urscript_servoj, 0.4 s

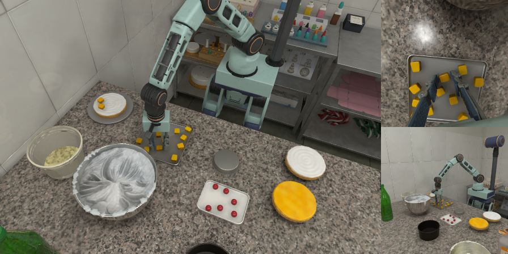R joints 33 43 16 93 -15 46 -34, 527 -196 900, -1 0 -100, 39 -92 0, 37. Torso joints 382. Base. Camera 1096 137 1784, -61 -22 -76, -37 93 3
servoj([0.5695, 0.7446, 0.2713, 1.6295, -0.2536, 0.8080, -0.5918])
rq_move(187)
set_torso([0.382])
set_base([0.000, 0.000, 0.0000])

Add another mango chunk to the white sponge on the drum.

servoj([0.5693, 0.7452, 0.2707, 1.6294, -0.2538, 0.8070, -0.5917])
rq_move(215)
set_base([0.000, 0.000, 0.0002])
